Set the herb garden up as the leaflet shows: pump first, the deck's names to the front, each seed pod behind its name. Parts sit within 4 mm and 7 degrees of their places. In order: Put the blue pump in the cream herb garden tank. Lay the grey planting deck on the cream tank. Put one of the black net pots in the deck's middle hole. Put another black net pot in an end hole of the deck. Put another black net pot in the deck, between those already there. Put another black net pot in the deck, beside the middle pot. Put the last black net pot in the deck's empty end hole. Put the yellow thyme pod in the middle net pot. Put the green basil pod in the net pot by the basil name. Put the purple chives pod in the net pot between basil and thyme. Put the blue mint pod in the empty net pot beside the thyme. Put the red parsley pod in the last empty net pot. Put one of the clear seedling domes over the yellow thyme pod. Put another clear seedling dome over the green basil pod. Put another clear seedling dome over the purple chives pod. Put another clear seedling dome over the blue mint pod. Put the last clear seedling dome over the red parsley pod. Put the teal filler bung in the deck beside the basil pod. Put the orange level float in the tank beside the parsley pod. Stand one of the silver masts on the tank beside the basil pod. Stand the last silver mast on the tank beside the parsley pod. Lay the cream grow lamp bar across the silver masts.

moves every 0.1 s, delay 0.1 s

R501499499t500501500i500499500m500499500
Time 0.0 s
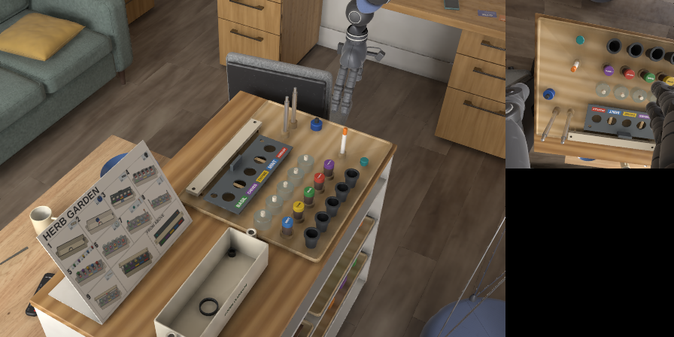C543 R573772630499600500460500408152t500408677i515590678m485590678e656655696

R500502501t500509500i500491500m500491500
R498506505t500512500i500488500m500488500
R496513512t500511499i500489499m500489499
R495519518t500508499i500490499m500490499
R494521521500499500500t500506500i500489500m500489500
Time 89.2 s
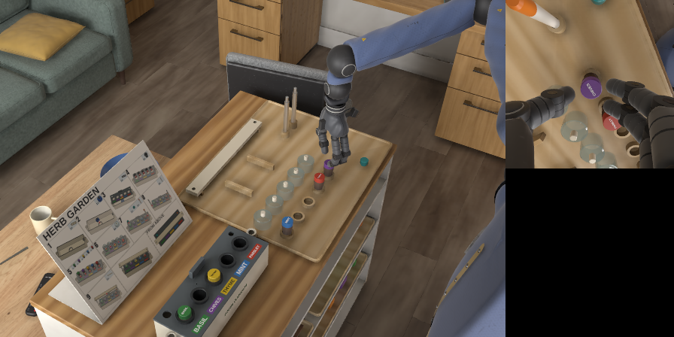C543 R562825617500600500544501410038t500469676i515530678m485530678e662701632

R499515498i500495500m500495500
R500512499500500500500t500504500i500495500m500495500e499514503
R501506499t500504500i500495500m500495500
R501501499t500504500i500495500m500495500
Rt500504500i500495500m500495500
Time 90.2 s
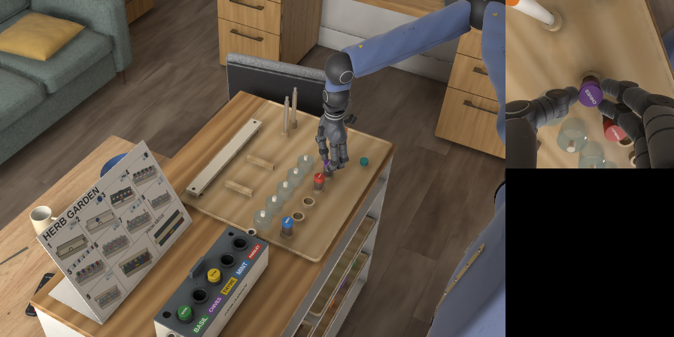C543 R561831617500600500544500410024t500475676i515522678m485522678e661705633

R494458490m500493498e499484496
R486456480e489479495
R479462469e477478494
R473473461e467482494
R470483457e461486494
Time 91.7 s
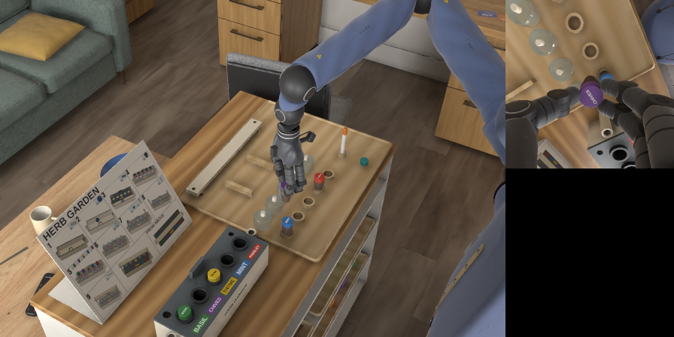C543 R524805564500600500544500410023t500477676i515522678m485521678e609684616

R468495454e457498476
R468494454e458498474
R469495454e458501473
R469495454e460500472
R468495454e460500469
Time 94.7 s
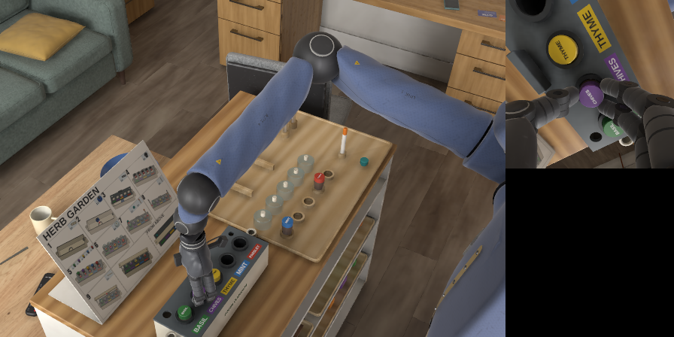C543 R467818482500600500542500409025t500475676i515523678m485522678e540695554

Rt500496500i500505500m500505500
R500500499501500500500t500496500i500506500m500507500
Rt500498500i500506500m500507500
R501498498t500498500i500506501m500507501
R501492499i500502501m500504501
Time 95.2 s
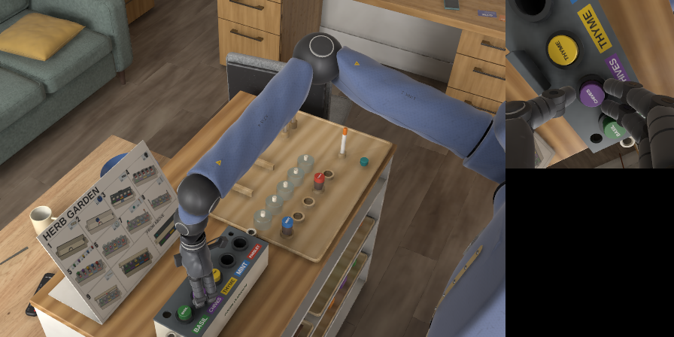C543 R467819482500600500542500409035t500470676i515528678m485528677e540695554

R502484501m500500501
R509479509i500499500m500498500
R518479520
R528487532e524490535
R535496540e528494541
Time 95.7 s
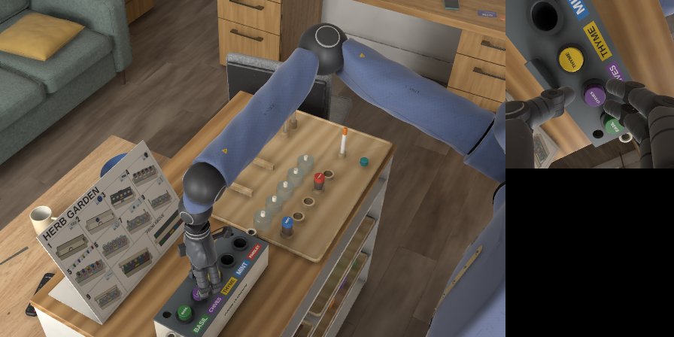C543 R471812487500600500542500409039t500469676i515530678m485530678e545690560

R538502544e531498544
R537505543e532501543
R537506543e533503542
R537505542500499499500e535502540
R538505542e536502538
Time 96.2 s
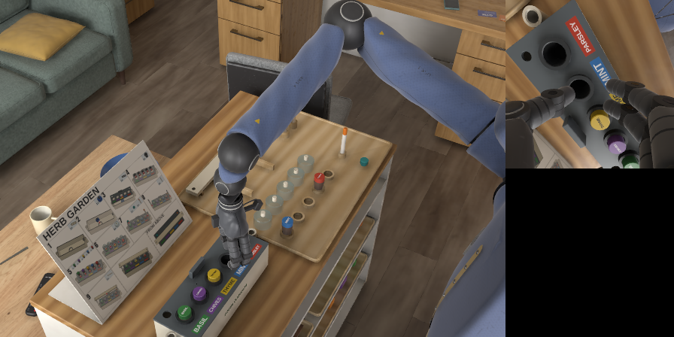C543 R490813510499600500542500409038t500469676i515530678m485530678e561688583

R538505542e538503537
R537505543e540504536
R537505543e541505534
R537506543e543506533
R537508542e543507531
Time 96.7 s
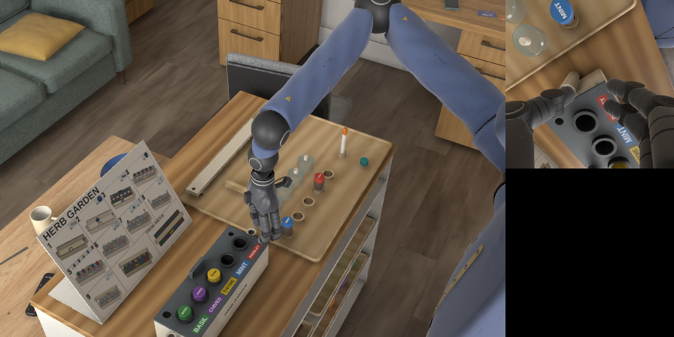C543 R507816531499600500543500410038t500469676i515530678m485530678e582689603

R535512539e540510527
R530514535e535512523
R521515523e523512516
R511512511
R504507502501499500500
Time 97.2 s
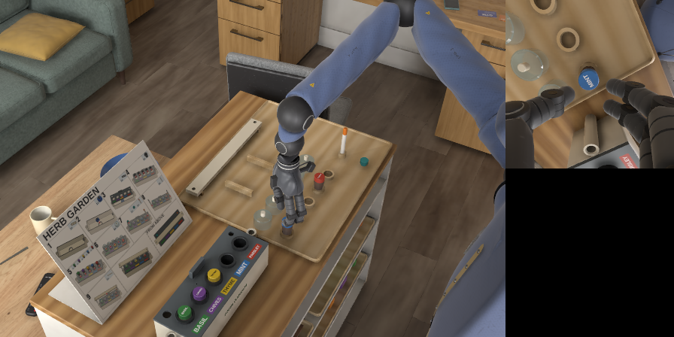C543 R525823553500600499543500410038t500469676i515530678m485530678e602693616

hold
R500498499
hold
hold
hold
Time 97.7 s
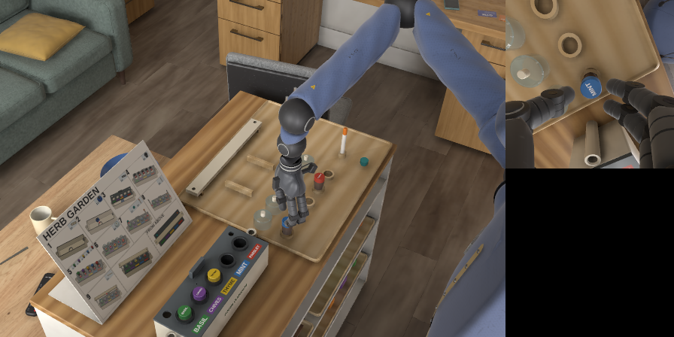C543 R526825554500600500543500410038t500469676i515530678m485530678e602694617

R500506498
R500513498t500504500i500495500m500495500
R500515498t500505500i500494500
R500512499i500494500m500495500
R500507499t500505500i500494500m500495500
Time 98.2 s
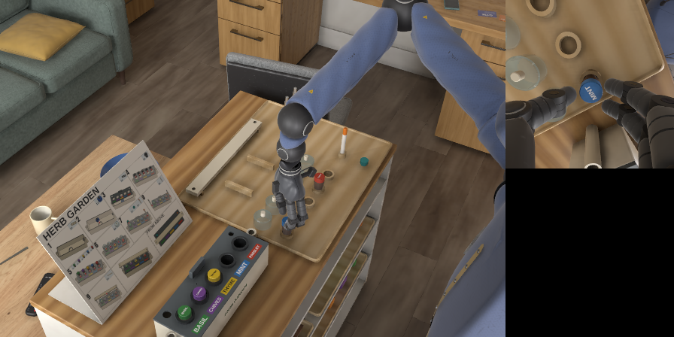C543 R526829554500600500543500410032t500472676i515527678m485526678e601697617

Rt500505500i500494500m500495500
Rt500501500i500499500m500495500
Ri500498499m500499499
R501498499t500505498i500495498m500497498
R501491499t500509497i500493498m500495498
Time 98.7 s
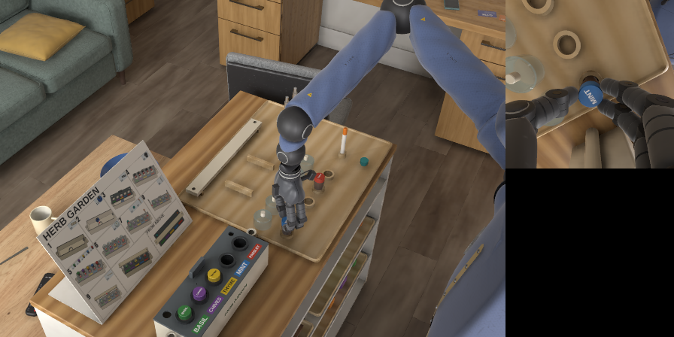C543 R526831554500600500543500410025t500474677i515522678m485522678e600699617

R500482498m500496499
R496467495t500507498i500494498e504481496
R492456490m500495499e501474492
R483454481t500507498e491472486
R475460473t500508497i500493498m500494498
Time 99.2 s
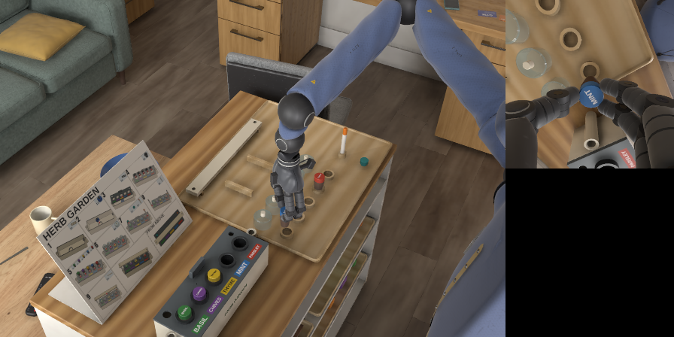C543 R524819553499600500543501410023t500476676i515522678m485522678e602691615

R466469465500500499500t500509497i500492498m500493498
R462477462
R461484459t500509497e459492470
R461487458e459493467
R461488458e460495466
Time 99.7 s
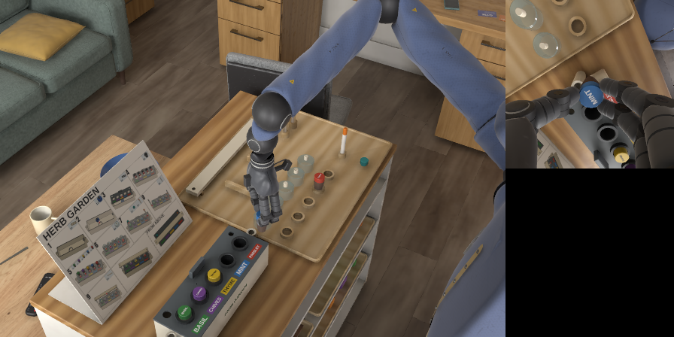C543 R505804533500600500543500410023t500476676i515522678m485521678e585682601

R461490458e461499466
R462495460e463503467
R466502464e466506469
R477507476
R488510487
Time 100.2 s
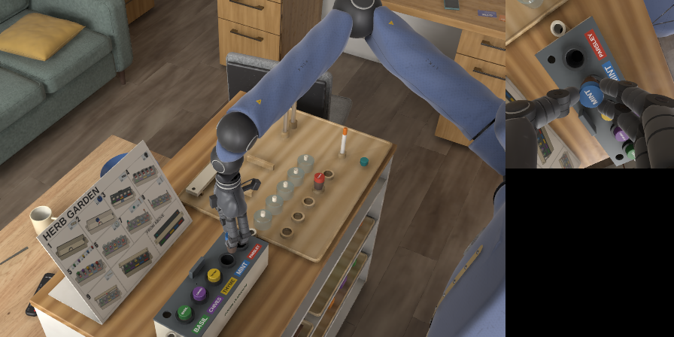C543 R486802512501600500543500410023t500476676i515522678m485521678e564681582

R497507496
hold
R501499499
hold
R500499498
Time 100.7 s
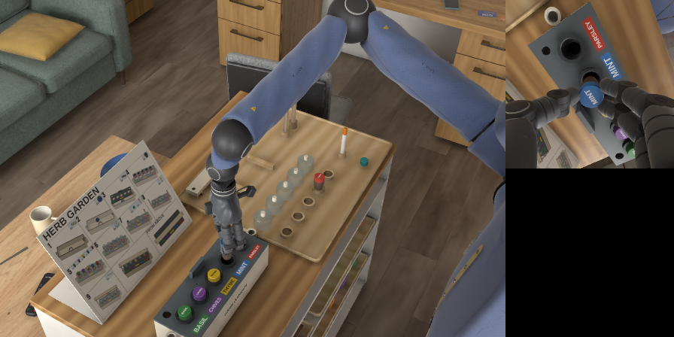C543 R484805511500600500543500410022t500476676i515522678m485521678e561683579

hold
R500501498500501500500
R501506498500502500500
R501512498500502500500
R501519499
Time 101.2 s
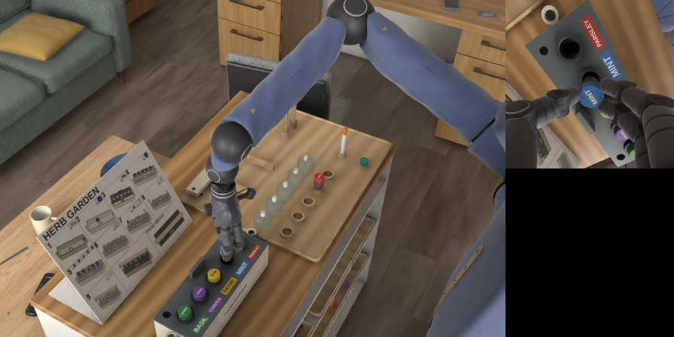C543 R484807511500600500542500409022t500476676i515522678m485521678e560684579

R500522499
R500522499
R501518498t500505499i500496499m500497499
R501512498t500501500i500499500m500499500
R500506498t500499500i500501500m500502500
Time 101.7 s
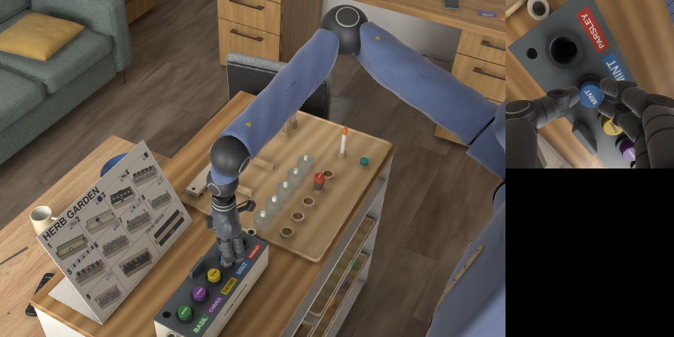C543 R484818511500600500541500409023t500476676i515522678m485521678e558691580

Rt500497500i500503500m500503500
Rt500496500i500504500m500504500
R501500499t500496500i500507500m500505500
Rt500498500i500507500m500505500
Ri500507500m500505500
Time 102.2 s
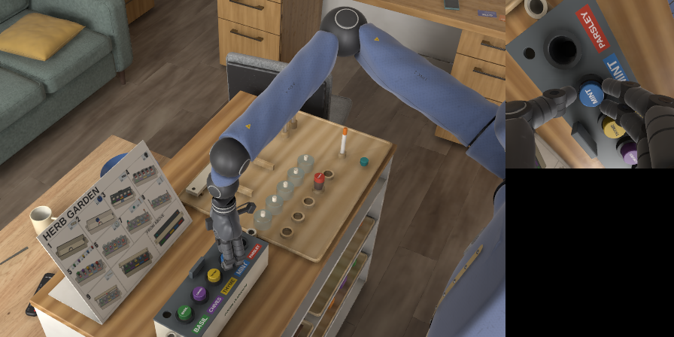C543 R484819511500600500541500409033t500471677i515526678m485526678e557693580

Ri500502500
R500495499t500499500e500496498
R500488499
R505481504
R513478514t500499500
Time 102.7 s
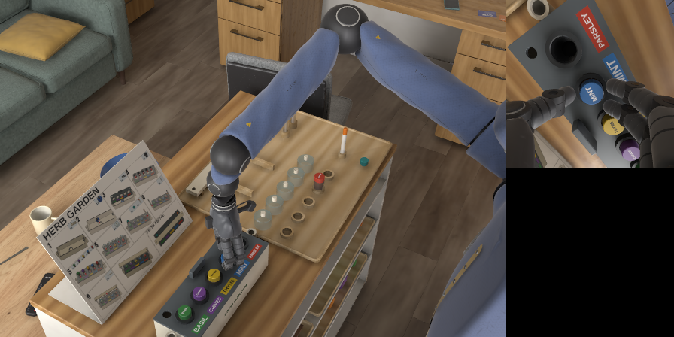C543 R484817511500600500541500409037t500470677i515530678m485530678e558691580

R522483526
R530492536e532495530
R533499542e536498533
R534503543e538501534
R534505542e538504533
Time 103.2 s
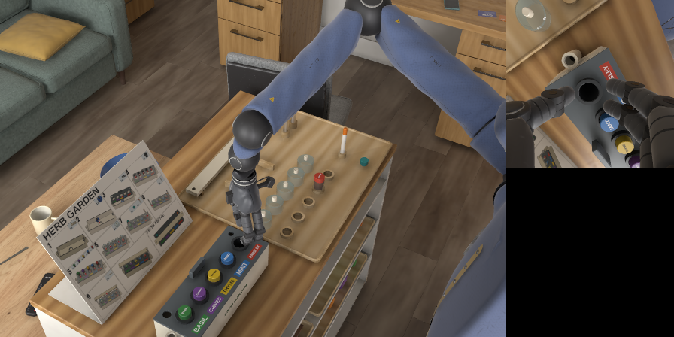C543 R497811529499600500541500409038t500469677i515530678m485530678e573686593

R534505541e539505531
R534505541e540505529
R535505542501499500500e542506528
R535505542e543505526
R535505542
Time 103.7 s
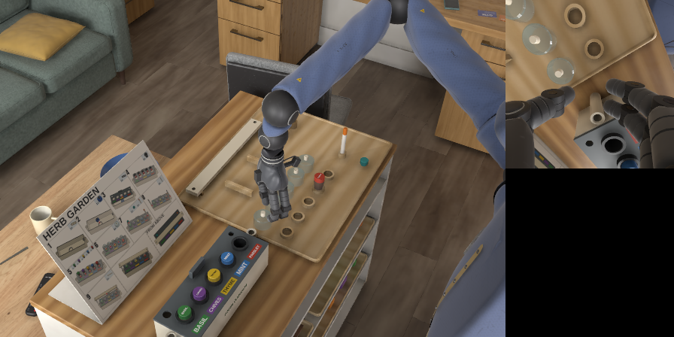C543 R513814550499600500542500409038t500469677i515530678m485530678e595688610

R534505542500500499500
R534505542e545509521
R534505542e545506518
R534505542501499500500
R534505541
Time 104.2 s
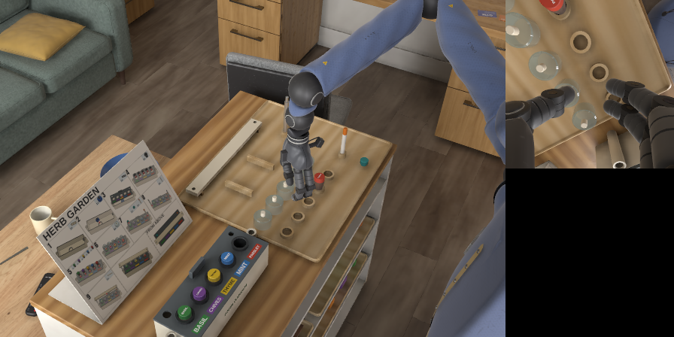C543 R533818576499600500542500409038t500469677i515530678m485530678e620691623

R534506541
R533507541500500499500e543511511
R531508538e540510509
R523508529e531510507
R515508517e517509504
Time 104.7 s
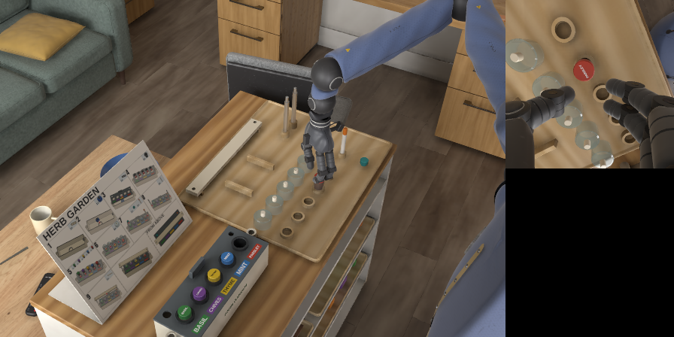C543 R550823598500600499543499410038t500469677i515530678m485530678e644696630

R507506508
hold
R501499499
hold
hold
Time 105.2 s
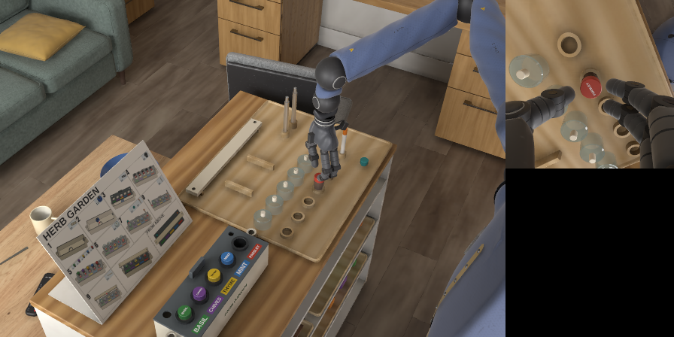C543 R553825602500600500543500410038t500469677i515530678m485530678e649699631

R500503499
R500509499t500501500i500499500
R501513499t500505500i500495500m500496500
R501513499
R500509499t500505500i500495500m500496500
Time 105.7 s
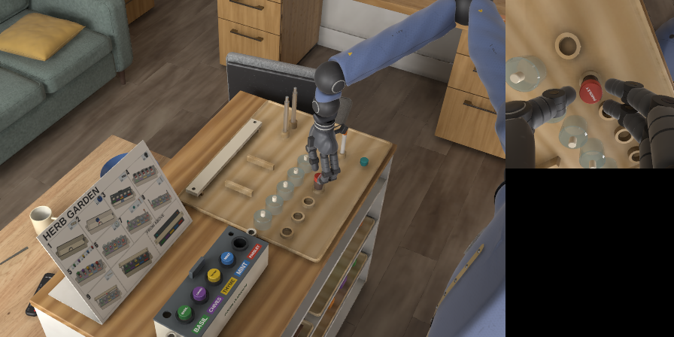C543 R553829602500600500543500410036t500471677i515529678m485529678e648700632

R500503498t500505500i500495500m500496500
Rt500505500i500495500m500496500
Rt500502500i500495500m500496500
Rt500502499i500498499m500499500
R500494499t500506498i500496499m500497499
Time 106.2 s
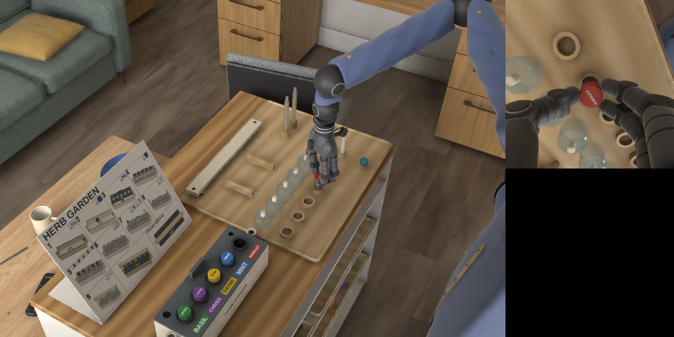C543 R553831602500600500543500410025t500476677i515522679m485524678e647702632

R500488499t500510496i500494497m500494498
R497478494t500511496i500493497e501490498
R491468487i500492498m500492498e493483495
R482466477e482480493
R474471467
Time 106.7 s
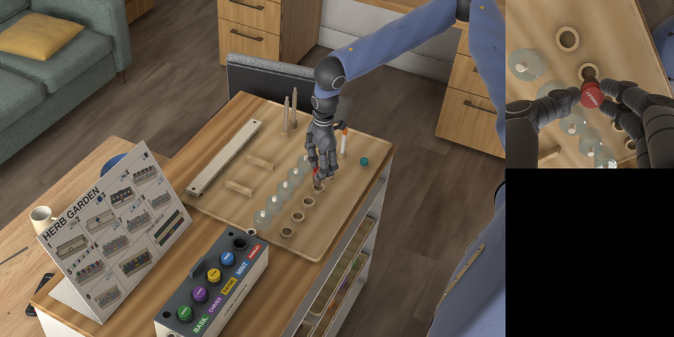C543 R551823600499600500543500410022t500478676i515522678m485524678e647697631

R468478460
R466485458
R466488458e455489486
R467489458e456489484
R467489457e456491483
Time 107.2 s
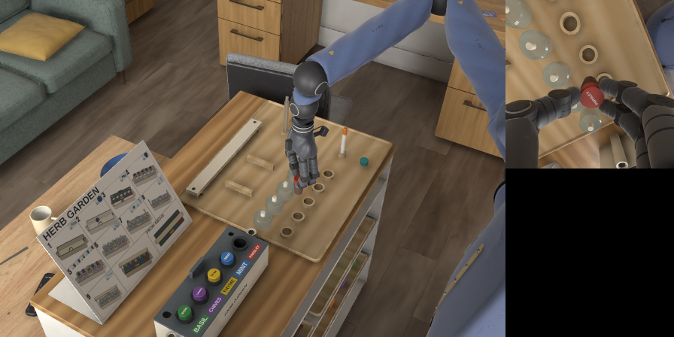C543 R533812577500600500543500410022t500478676i515521678m485523678e626689624

R467489457e457494482
R466489457e457495481
R466490457e457496479
R465489457e458495477
R466489457e459496475
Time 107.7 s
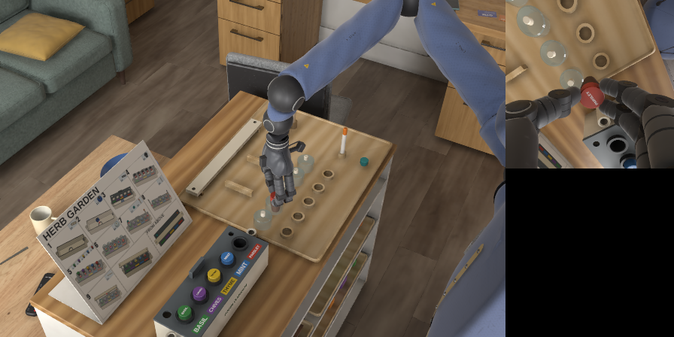C543 R515807555500600500543500410022t500478676i515521678m485523678e602684613

R466489457e460497474
R466491457e460499473
R467493458e462500472
R469495461
R476499469
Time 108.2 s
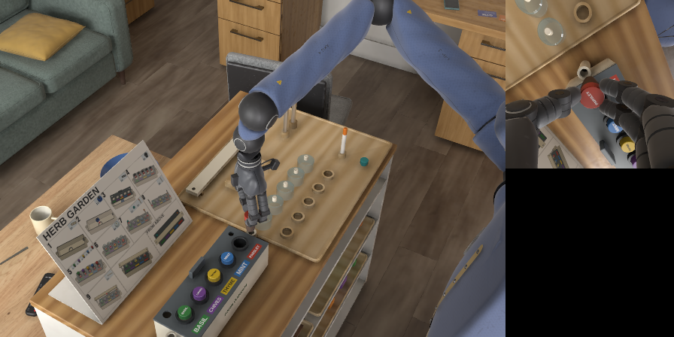C543 R498803533501600500543500410022t500478676i515521678m485523678e580681597

R485503480
R494504490
hold
hold
hold
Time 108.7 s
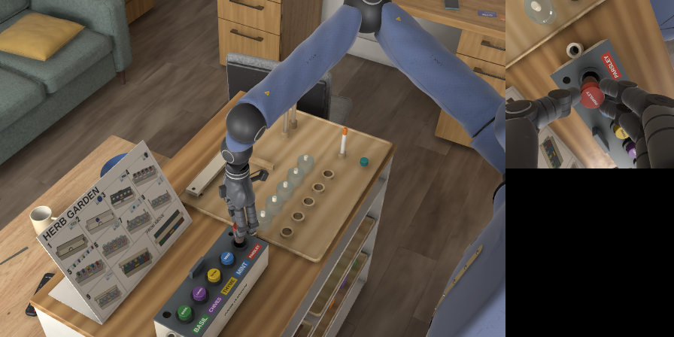C543 R492805525500600500543500410022t500478676i515521678m485523678e572682590

R500500498
R501503499498504501500
R501507501496508501500
R502513502
R501520499499502500500
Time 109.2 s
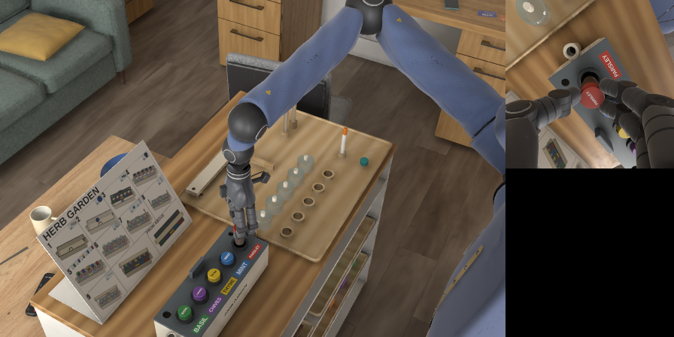C543 R492807526499600496537497407022t500478676i515521678m485523678e573685593

R500524497e493515501
R500522498t500507498i500494498m500494498e494514501
R500517499t500502499i500498499m500498499e496513502
R501511499t500499500i500501500m500501500e498510502
R501504499t500498500i500502500m500502500e499505501
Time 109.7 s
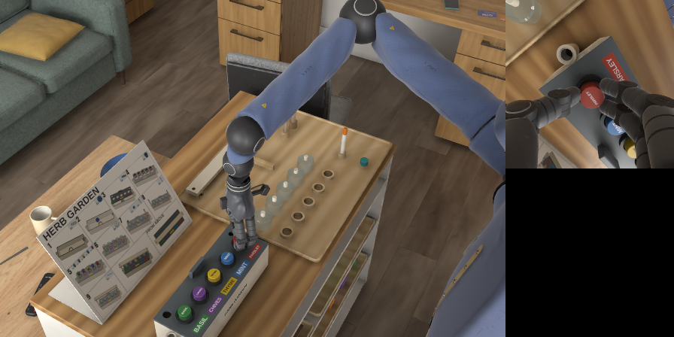C543 R492818526500600496536496407023t500477676i515522678m485524678e571692594

Rt500497500i500504500m500503500e500502501
Rt500496500i500505500m500505500
Rt500495500i500507501m500505500
Ri500507501m500505500
Ri500506501m500501500
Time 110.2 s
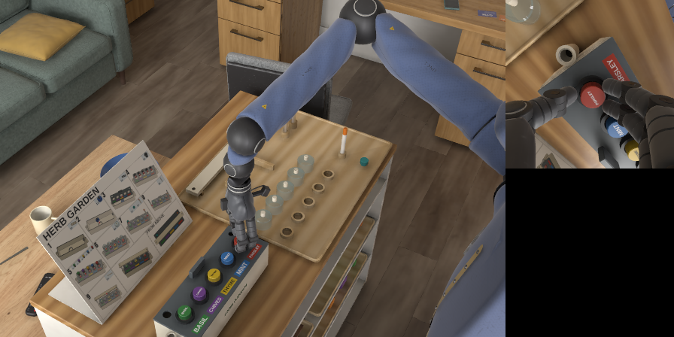C543 R492819526499600496536496407034t500471677i515526678m485529678e570693594

Ri500504500m500499500
R500497498t500495500i500504500m500503500
R500493498t500488500i500511500m500511500
R501487499i500510500
R503479504500501500500t500493500
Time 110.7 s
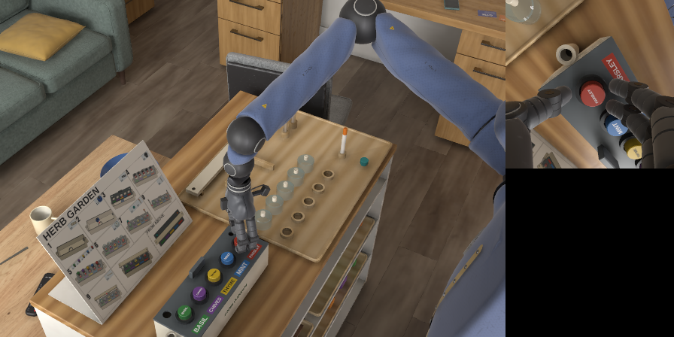C543 R492818526499600496536496407052t500462677i515537678m485536678e571692594

R505475511
R511484524501502500500
R516498536501503500500e524498518
R519510542501503499500
R519516542502503499500
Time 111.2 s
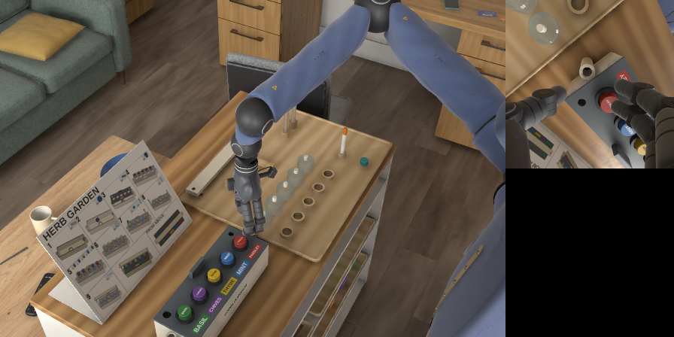C543 R497811538499600497533497406060t500458677i515541678m485541678e580688600

R519520541502504499500
R518521539502504500500e521512518
R517521536502503500500e519512516
R515519531502502500500
R510515521
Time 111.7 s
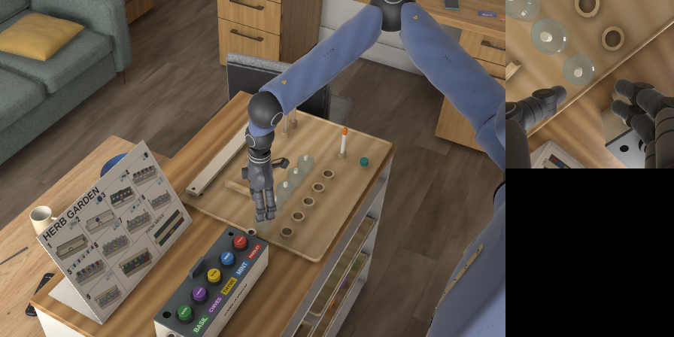C543 R506823560500600499528499404060t500458677i515541678m485541678e591693610

R505511511
R502505503
hold
hold
hold
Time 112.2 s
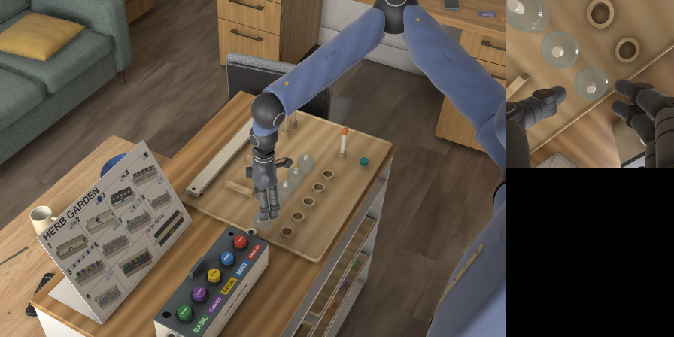C543 R508827565500600500527500404060t500458677i515541678m485541678e595697614

R500505499
R500513499
R500521499
R500526498t500504500i500496500m500496500e492517500
R501522498t500505500i500495500m500495500e494513500
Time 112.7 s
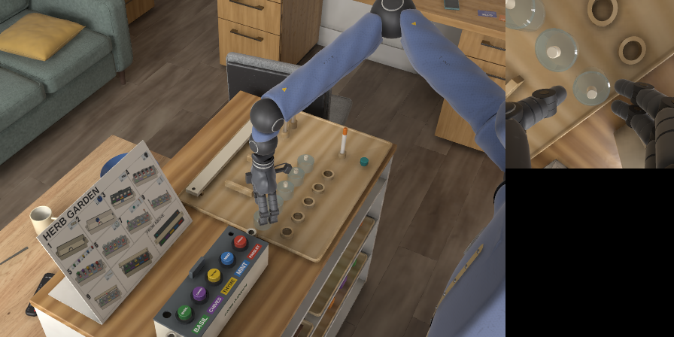C543 R508834565500600500527500404060t500458677i515541678m485541678e593700614

R501513498t500505500i500495500m500495500
R501505499t500505500i500495500m500495500
R501501499t500505500i500495500m500495500
Rt500501500i500494500m500495500
Rt500504499i500497499m500497499
R500498499t500509497i500494498m500495498
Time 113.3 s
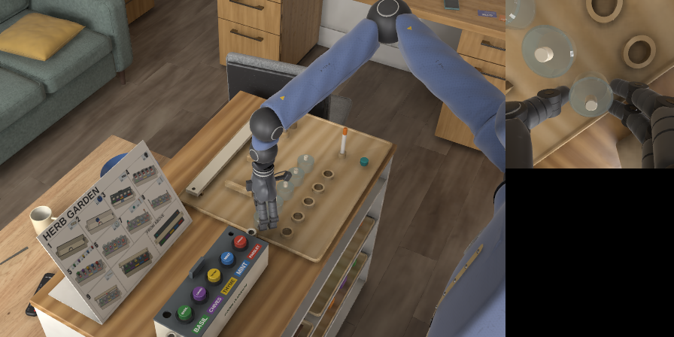C543 R508840564500600500527500404048t500464677i515535679m485534678e592704614

R500492499t500514497i500492498m500492498
R500483499
R499469496t500512497i500491498m500491498
R498458493i500490498
R494450487e501472492
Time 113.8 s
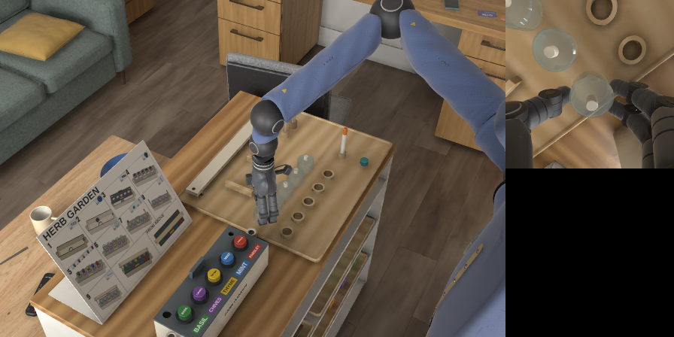C543 R508831564499600500527500404046t500466676i515534678m485534678e593700614

R491451480e494472487
R486456470e485475482
R482466462
R478479455
R476488451
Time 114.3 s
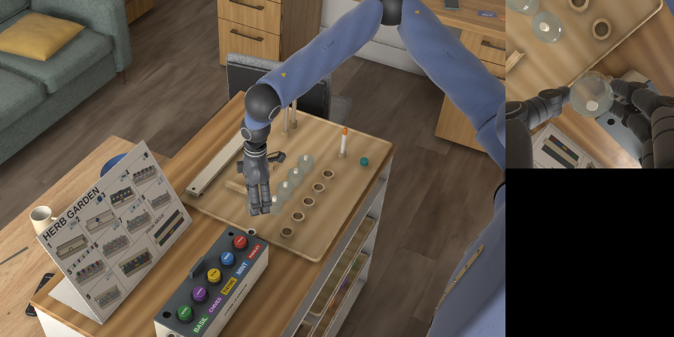C543 R501809550499600500527500404046t500466676i515534678m485534678e589686606

R476494451e463498471
R476496450
R476496448
R477497449
R476498449e466502466
